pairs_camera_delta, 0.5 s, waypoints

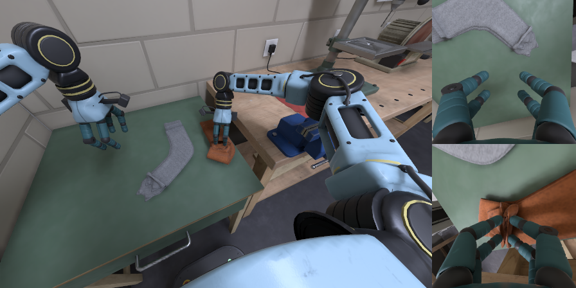R 19 -11 598, -6 92 40, 13 -39 91, 9, tips 19 -9 130, 19 17 129, -19 14 129, -19 -10 130. L -292 -21 422, -1 66 75, 9 75 -66, 49, tips 18 32 131, 19 -32 131, -19 -33 131, -19 33 131. Base. Head -24 49. Camera 627, 0 -66 -75

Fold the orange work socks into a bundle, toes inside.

R: position x=+0 y=-2 z=-2 grip=+47 thumb thumb_x=+0 thumb_y=-27 thumb_z=+1 index index_x=+0 index_y=+20 index_z=+2 middle middle_x=+0 middle_y=+23 middle_z=+2 ring ring_x=+0 ring_y=-26 ring_z=+1 | L: position x=+0 y=+0 z=+0 grip=+1 thumb thumb_x=+0 thumb_y=+1 thumb_z=+0 index index_x=+0 index_y=+0 index_z=+0 middle middle_x=+0 middle_y=+0 middle_z=+0 ring ring_x=+0 ring_y=+0 ring_z=+0 | base forward=+0 left=+0 turn_left=+0.0
